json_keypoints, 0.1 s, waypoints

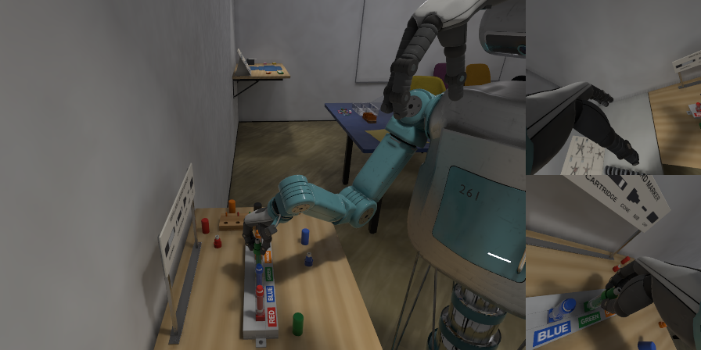R 477 -350 923, -1 -2 -100, 25 -97 2, 17, tips 15 31 124, 23 63 125, 6 63 125. L 472 27 1383, 0 0 -100, -100 0 0, 96, tips 15 12 123, 21 -106 124, 4 -106 125. Base. Camera 834 252 1465, -48 -77 -43, -85 53 -1
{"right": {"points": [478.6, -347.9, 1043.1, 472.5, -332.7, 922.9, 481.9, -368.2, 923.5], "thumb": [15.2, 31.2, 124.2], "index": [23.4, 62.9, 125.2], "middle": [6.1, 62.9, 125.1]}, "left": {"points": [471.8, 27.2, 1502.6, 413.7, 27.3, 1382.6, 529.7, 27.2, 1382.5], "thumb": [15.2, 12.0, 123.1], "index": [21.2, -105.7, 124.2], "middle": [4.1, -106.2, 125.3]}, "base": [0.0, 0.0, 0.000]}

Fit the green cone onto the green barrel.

{"right": {"points": [478.5, -347.4, 1042.5, 474.6, -339.1, 922.3, 479.0, -361.7, 922.8], "thumb": [17.5, 44.7, 120.5], "index": [22.5, 54.2, 123.0], "middle": [6.0, 57.2, 123.1]}, "left": {"points": [471.8, 27.6, 1502.8, 413.8, 27.5, 1382.8, 529.8, 27.5, 1382.8]}, "base": [0.0, 0.1, 0.000]}
